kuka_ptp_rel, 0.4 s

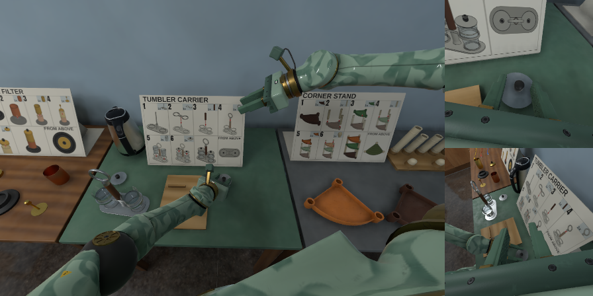R joints 115 72 -126 108 -53 31 -61, 503 -260 1140, 46 68 -57, 83 -56 0, 33. L joints 49 -17 -107 29 -29 -10 -73, 490 -191 807, 53 -63 -56, -76 -64 0, 40. Torso joints 431. Base. Camera 110 -30 1466, 61 -25 -75, -38 -92 0

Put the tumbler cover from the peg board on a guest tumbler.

L: PTP_REL {A1 0.25, A2 -0.01, A3 -0.75, A4 0.34, A5 1.63, A6 -0.73, A7 -0.13}
L: GRIP(0.3)
